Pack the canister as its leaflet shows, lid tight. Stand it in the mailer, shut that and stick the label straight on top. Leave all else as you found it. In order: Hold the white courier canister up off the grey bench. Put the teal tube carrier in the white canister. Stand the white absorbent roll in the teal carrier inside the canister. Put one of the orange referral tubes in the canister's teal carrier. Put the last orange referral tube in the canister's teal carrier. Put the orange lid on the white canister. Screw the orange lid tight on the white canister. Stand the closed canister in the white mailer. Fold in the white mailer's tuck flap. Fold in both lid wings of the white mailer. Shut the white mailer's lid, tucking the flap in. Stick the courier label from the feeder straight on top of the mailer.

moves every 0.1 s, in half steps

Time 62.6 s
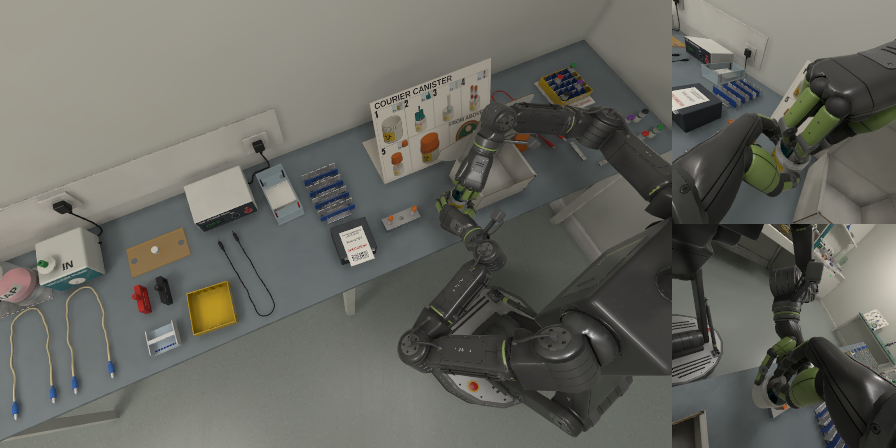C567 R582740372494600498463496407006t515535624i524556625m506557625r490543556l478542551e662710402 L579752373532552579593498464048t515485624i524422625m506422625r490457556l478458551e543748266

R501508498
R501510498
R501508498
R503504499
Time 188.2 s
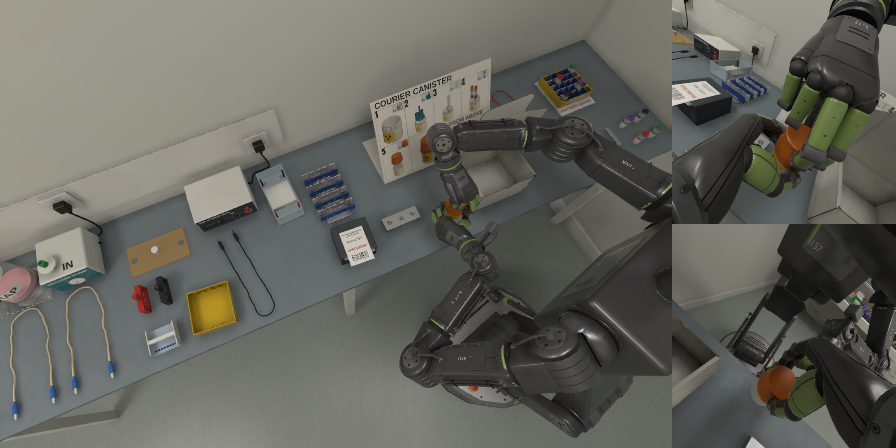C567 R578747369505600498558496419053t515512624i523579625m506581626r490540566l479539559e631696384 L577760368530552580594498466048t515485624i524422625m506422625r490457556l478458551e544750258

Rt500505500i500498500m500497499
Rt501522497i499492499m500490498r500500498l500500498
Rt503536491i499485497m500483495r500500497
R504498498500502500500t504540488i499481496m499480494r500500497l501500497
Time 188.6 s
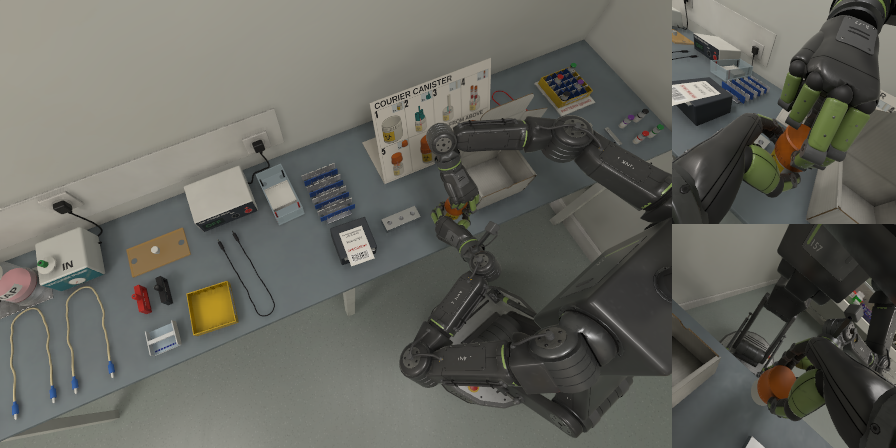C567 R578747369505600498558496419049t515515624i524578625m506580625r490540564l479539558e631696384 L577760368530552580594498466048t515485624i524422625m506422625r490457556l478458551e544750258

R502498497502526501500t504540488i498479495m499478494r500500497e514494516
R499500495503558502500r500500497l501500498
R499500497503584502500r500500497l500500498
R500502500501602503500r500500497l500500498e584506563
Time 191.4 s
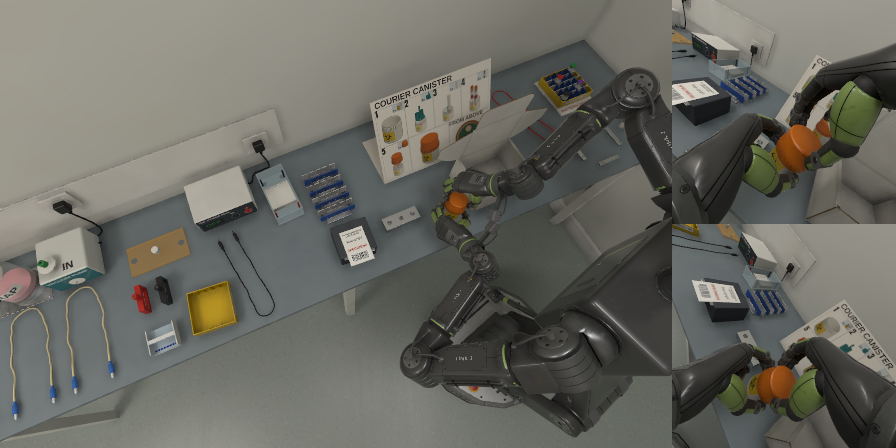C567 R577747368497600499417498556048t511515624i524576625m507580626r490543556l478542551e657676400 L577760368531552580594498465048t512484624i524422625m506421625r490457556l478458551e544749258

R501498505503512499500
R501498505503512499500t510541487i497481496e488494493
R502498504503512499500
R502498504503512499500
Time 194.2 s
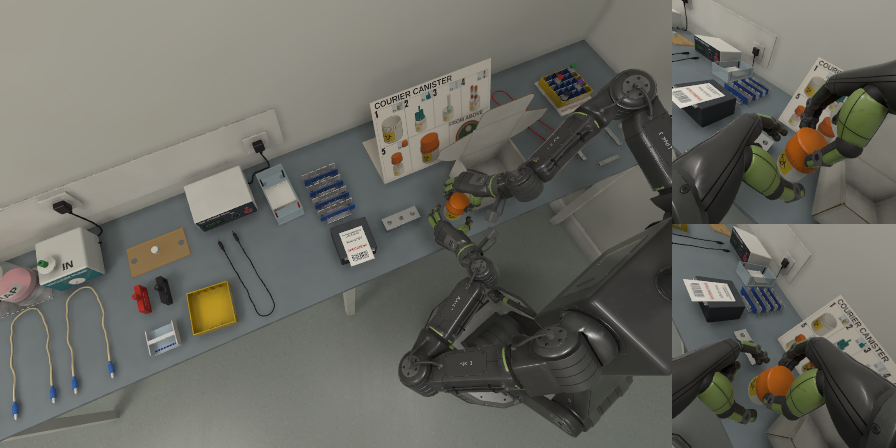C567 R577747368497600499419498559047t523515624i523576625m505578625r490543556l478542551e656677399 L575759363531552579593498464078t515501624i524408626m507409626r490460561l478460555e543747253

R504496498500494500500 L459482445500502500500t500498501l500500503e468446429
L441478448502504501500t500497500r500499503l500500502e461422422
Rt497541487i499481496 L421472457502506501500r500500502
R502498501498500499500 L407466465502508501500r500500502
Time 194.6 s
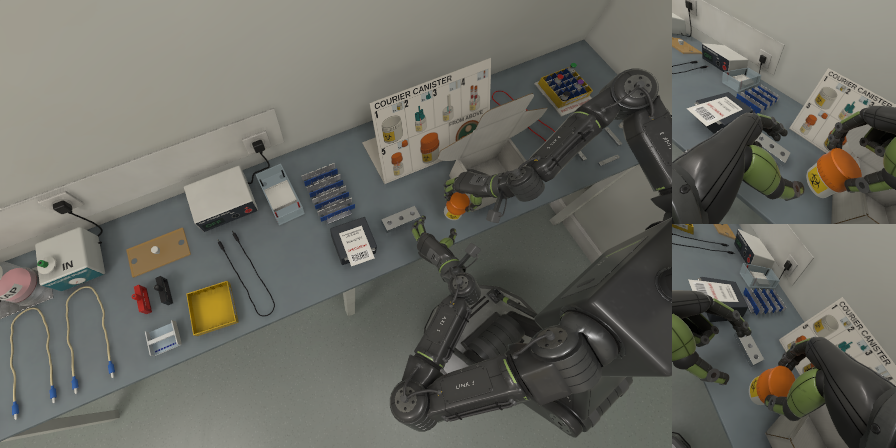C567 R577747367498600499418499557047t519515624i523576625m506578625r490543556l478542551e657677400 L559754352533552579592499461074t515498624i524408626m507409626r490460565l478460558e535732237

R504494498498494496500 L402456464499506502500l500500501
R508490495495486492500e511488502 L406450459r500500501
R513484489493474489500e518480501 L414442453495500504500
R518480485489462487500 L424436444492496505500l501501501
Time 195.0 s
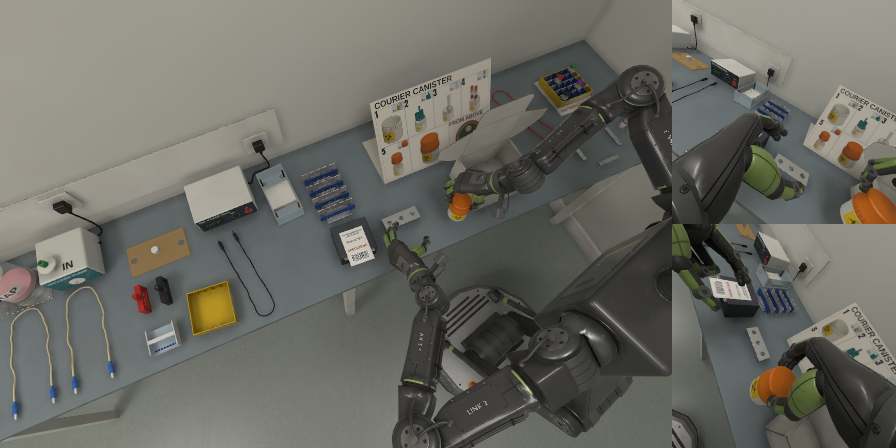C567 R579745366505600495411507544047t517515624i523576625m506579625r490543556l478542551e659674400 L538743342534554577592500460074t515498624i524408626m507409626r490460566l478460559e533708222

R522478483488454488500 L434430434491492506500
R525480482489448491500 L445426429490490505500
R528484482492444498500t500540487m500479493 L459424426488488504500
R529490480493444503500 L467422426490488505500
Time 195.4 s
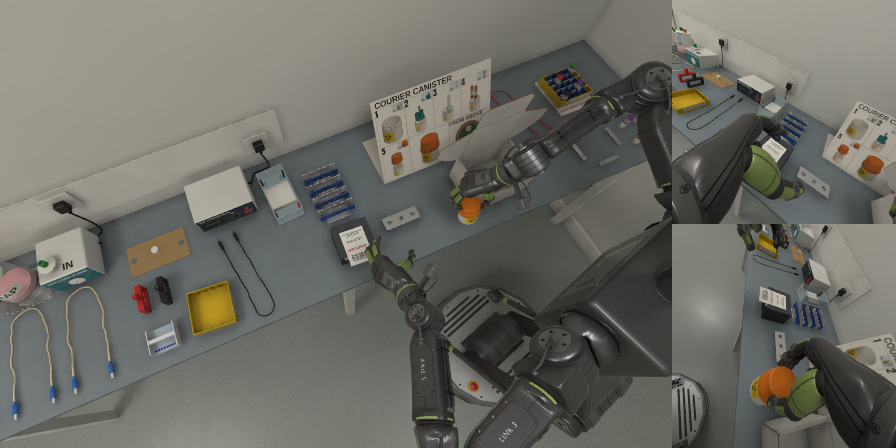C567 R584741362512599492401512506047t515515624i523576625m506579625r490543556l478542551e667675402 L526727326525561575595500468074t515498624i524408626m507409626r490460566l479461560e542686209

R534494479495444509500 L479424431492490502500e570404454
R540496477498446515500 L488430439495492501500e574406467
R541498478501452517500 L496446456497494501500e561420484
R540502480502458515500 L502466473e543444495
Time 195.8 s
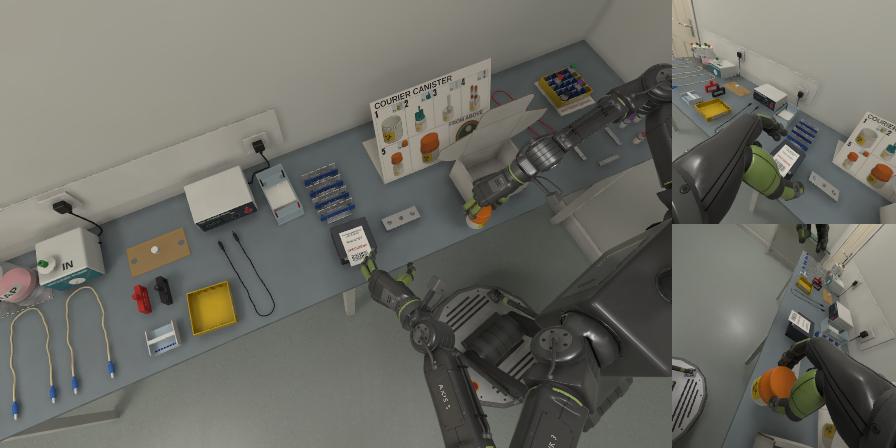C567 R592741357503600495405502468047t513515624i523576625m506580625r490543556l478542551e677680406 L523714314520564574596501473074t515498624i524408626m507409626r490460566l479461560e557665201

R531502484503470514500 L502482489e522472499
R522502487501482510500 L499494497e506492501
R511500493501492505500t505540487i498482496
hold
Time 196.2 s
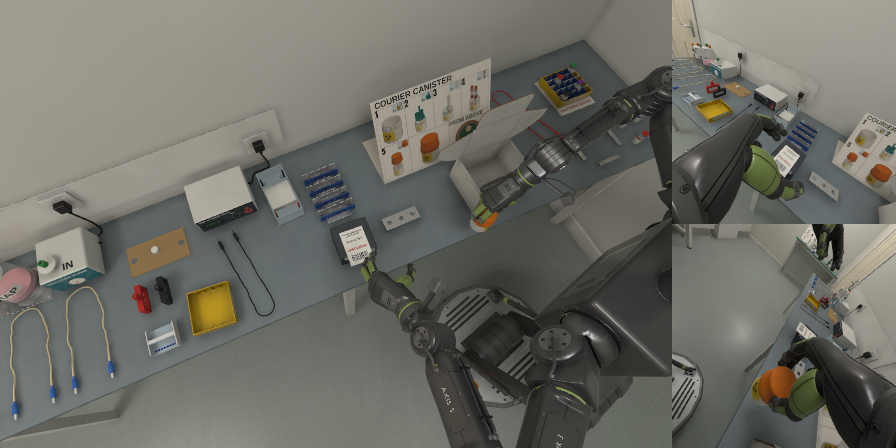C567 R595742355497600497410496457047t514515624i523576625m506580625r490543556l478542551e682683407 L523713313521564574596500473074t515498624i524408626m507409626r490460566l479461560e560662201

hold
hold
hold
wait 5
B500500499
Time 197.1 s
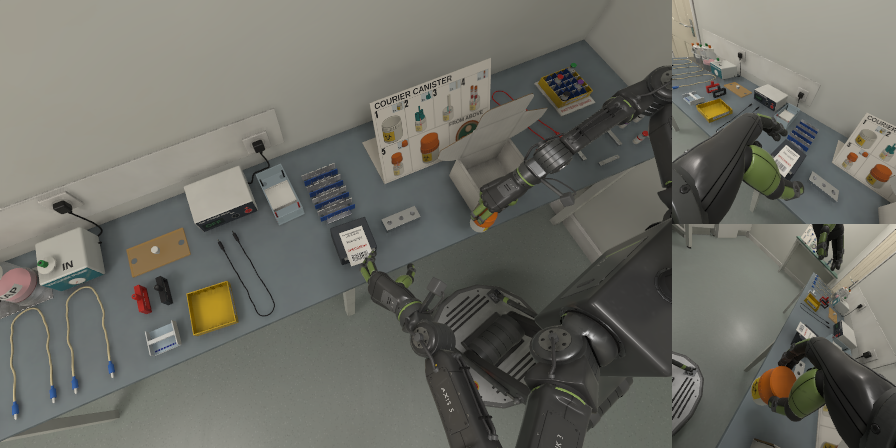C567 R595742355497600497410496457047t514515624i523576625m506580625r490543556l478542551e682683407 L523713313521564574596500473074t515498624i524408626m507409626r490460566l479461560e560662201

B499499498
B498499497
B498499497
B498498497
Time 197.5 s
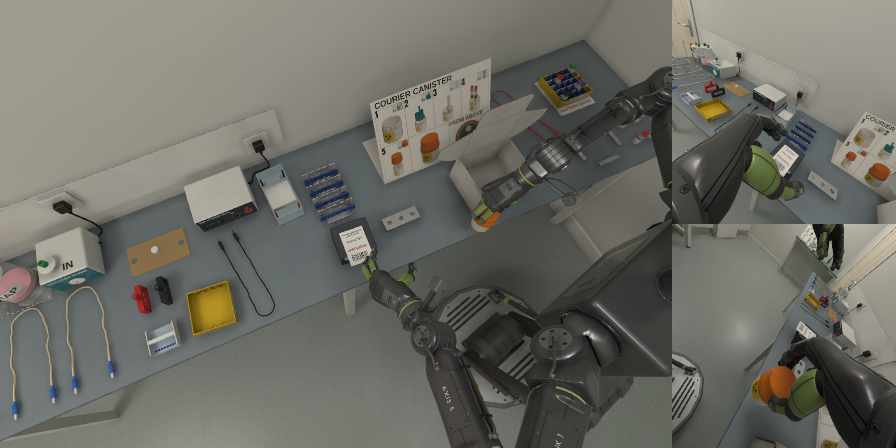C567 R597742355497600497409496458047t514515624i523576625m506580625r490543556l478542551e684683406 L524713314521564574596500472074t515498624i524408626m507409626r490460566l479461560e560662201

B498498496
B498498495
L503498499 B498498494
B497498494
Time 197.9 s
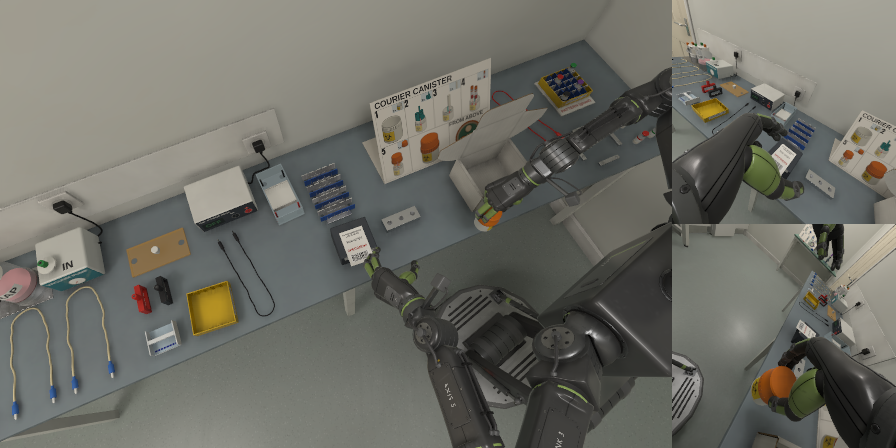C567 R599742356497600497409496459047t514515624i523576625m506580625r490543556l478542551e687683406 L525713316522564574596500471074t515498624i524408626m507409626r490460566l479461560e560662203

B496497494
B496497494
B497497493
B497497492
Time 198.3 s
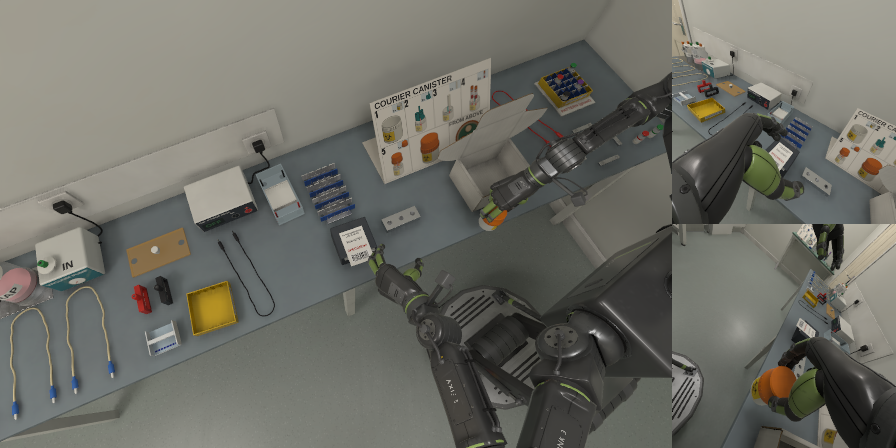C567 R602742356497600497408496461047t514515624i523576625m506580625r490543556l478542551e691683404 L528713317524564573595500469074t515498624i524408626m507409626r490460566l479461560e560662204

Rt505540487 B496497492
B496497492
B496497492
B496496492
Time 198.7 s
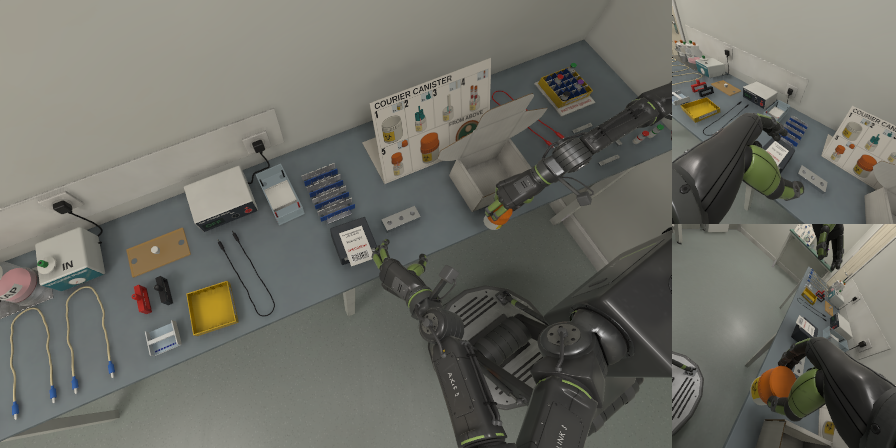C567 R606742357497600497407496463047t516515624i523576625m506580625r490543556l478542551e696683403 L531713320526564573594500467074t515498624i524408626m507409626r490460566l479461560e560662206

B496496492
B496497492
B496497492
B496497492
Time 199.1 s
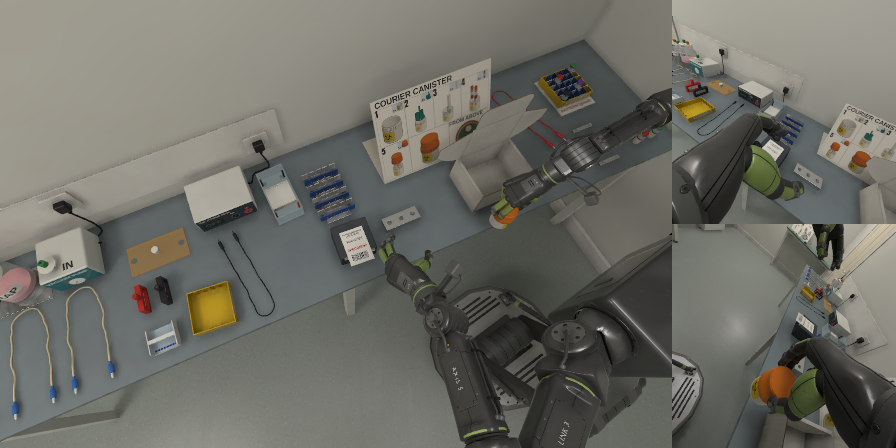C567 R610742358497600497406496466047t516515624i523576625m506579625r490543556l478542551e701683401 L534713323527564572593500464074t515498624i524408626m507409626r490460566l479461560e560662208

B496497492
B496497492
B496497493
B496497493
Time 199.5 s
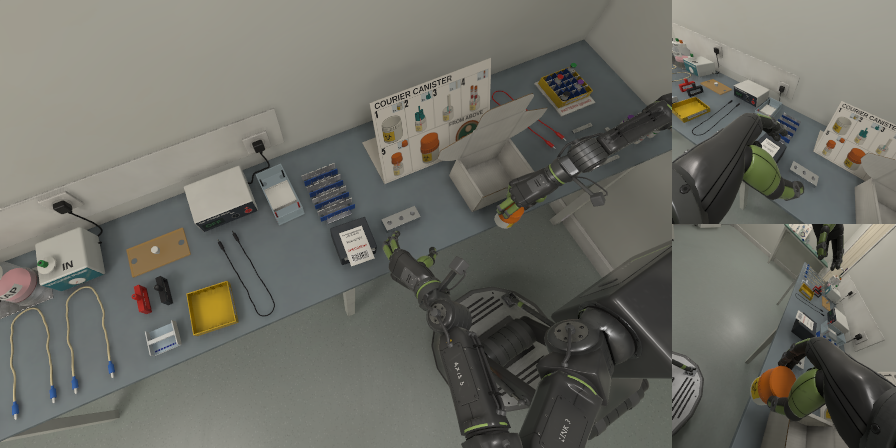C567 R614742358497600498405496468047t516515624i523576625m506579625r490543556l478542551e706683399 L537713325529564571593500462074t515498624i524408626m507409626r490460566l479461560e561662209

B497497493
B497497494
B497498495
B497498495
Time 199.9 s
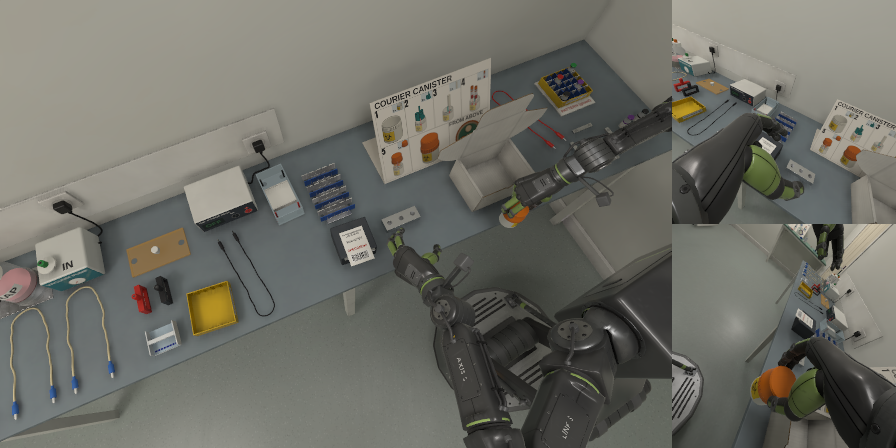C567 R617742359497600498405496470047t516515624i523576625m506579625r490543556l478542551e710683398 L539713327530564571592500460074t515498624i524408626m507409626r490460566l479461560e561662210

B498498495
B498498496
B498499497
B499499498
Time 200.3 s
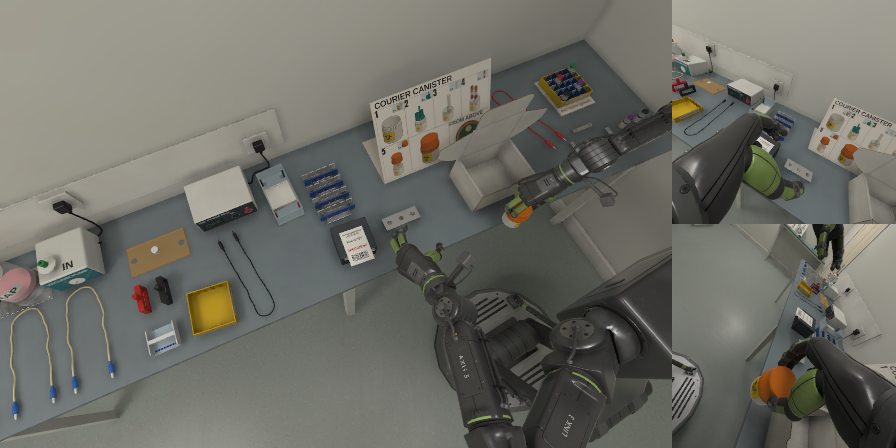C567 R619742359497600498404496471047t516515624i523576625m506579625r490543556l478542551e712683397 L541713328531564570591500459074t515498624i524408626m507409626r490460566l479461560e561662211

B499499498
hold
hold
B500500499
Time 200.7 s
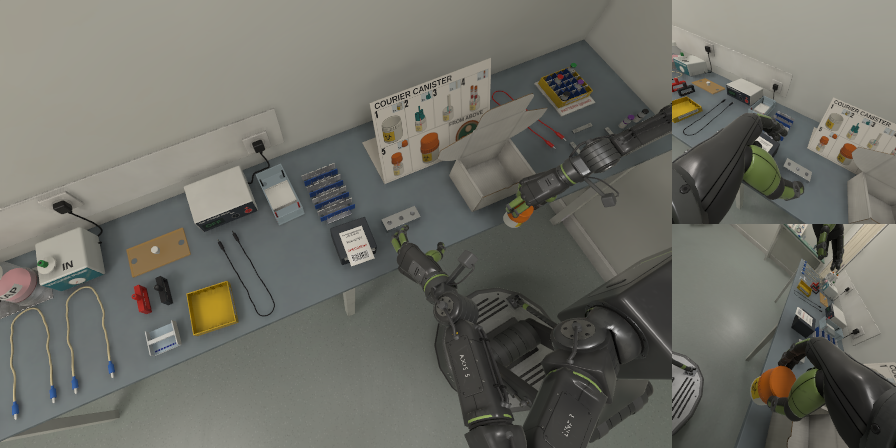C567 R620742359497600498404496471047t516515624i523576625m506579625r490543556l478542551e713683397 L542713328531564570591500459074t515498624i524408626m507409626r490460566l479461560e561662212

hold
B499499498
B499499497
B498499497
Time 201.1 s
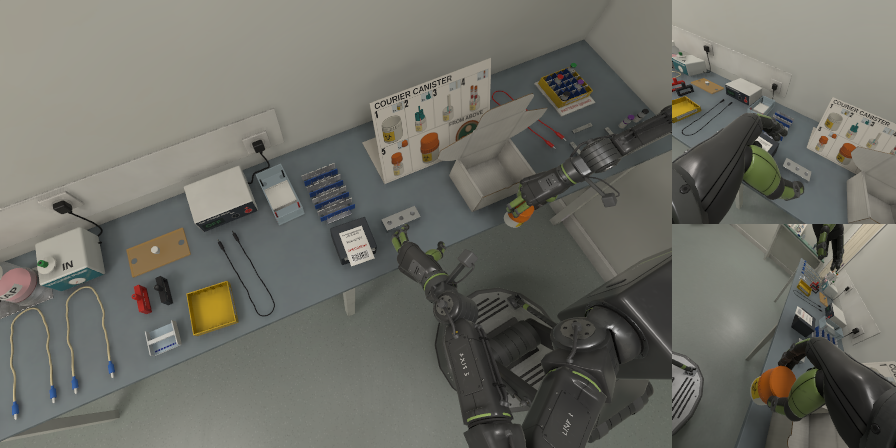C567 R621742359497600498404496472047t516515624i523576625m506579625r490543556l478542551e714683396 L542713329532564570591500458074t515498624i524408626m507409626r490460566l479461560e561662212

B498498496
B498498495
Rt502540487 B497498494
B497497494
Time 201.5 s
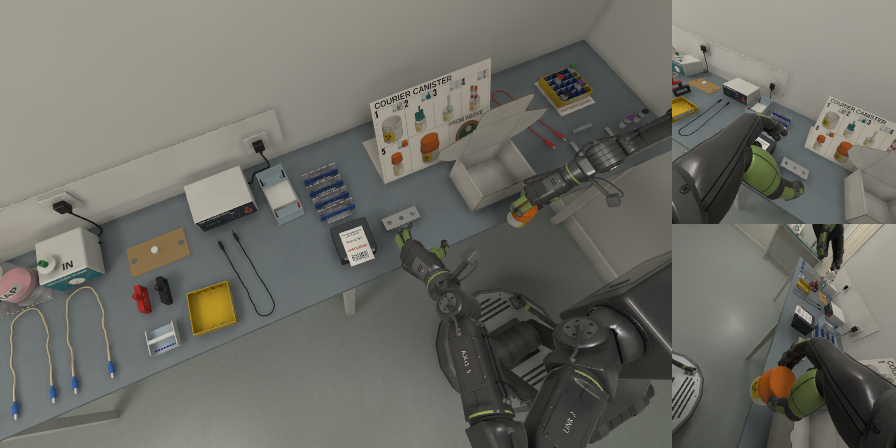C567 R623742359497600498404496473047t515515624i523576625m506580625r490543556l478542551e717683395 L544713330533564570590500457074t515498624i524408626m507409626r490460566l479461560e562662213

B497497494
B496497493
B496497492
B496497492
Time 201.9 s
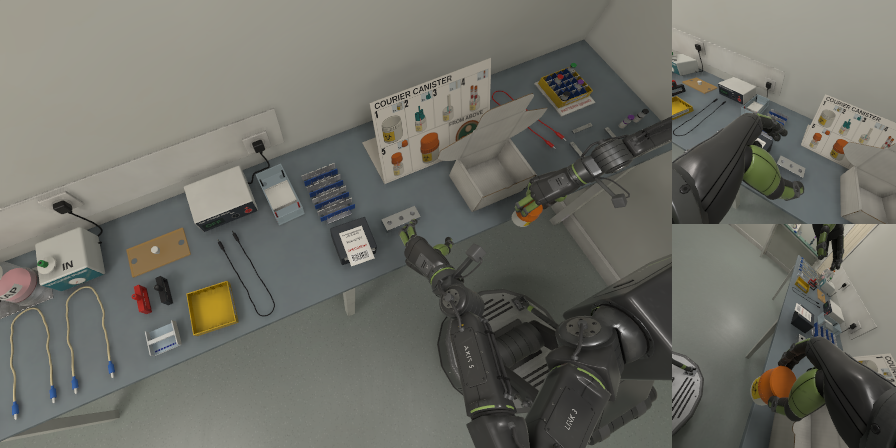C567 R627742359497600498403496475047t515515624i523576625m506580625r490543556l478542551e722683393 L547713332534564569589500455074t515498624i524408626m507409626r490460566l479461560e562662215

B496497492
B496497492
B496497492
B496496492
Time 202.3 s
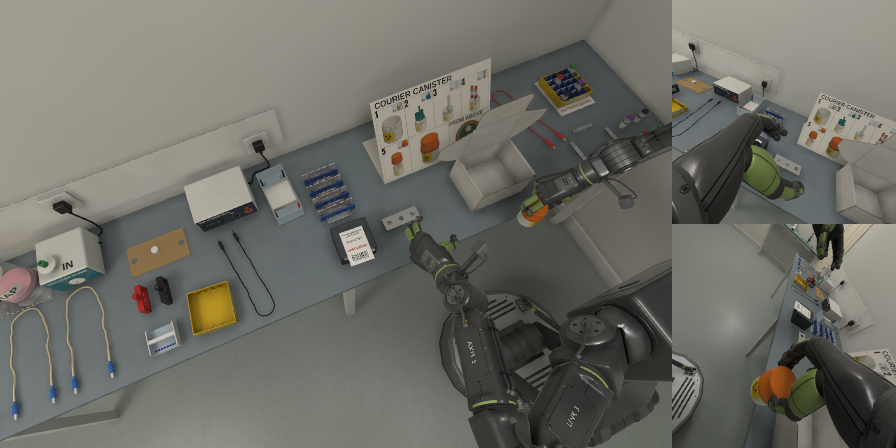C567 R630742359497600498403496478047t515515624i523576625m506580625r490543556l478542551e726683391 L550713334536564568588500453074t515498624i524408626m507409626r490460566l479461560e562662216

B496496492
B496497493
B496497493
B496497493
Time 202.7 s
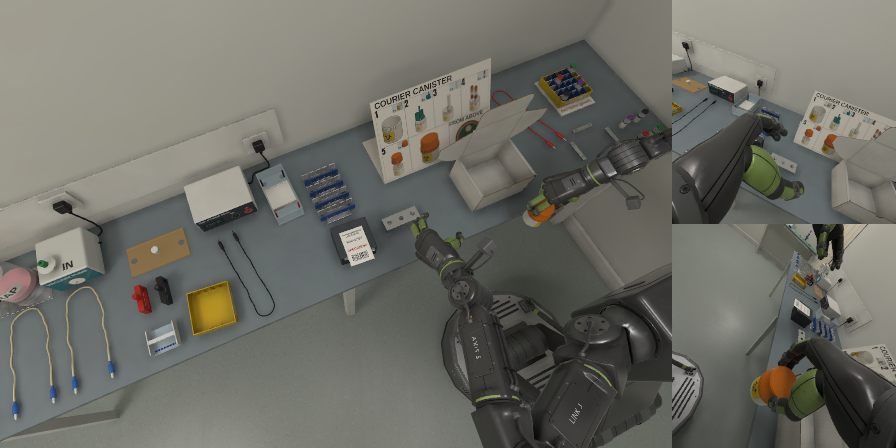C567 R635742359497600498402496480047t515515624i523576625m506580625r490543556l478542551e731683389 L554713336538564567587500451074t515498624i524408626m507409626r490460566l479461560e563662218

B497497493
B497498494
B497498495
B498498495
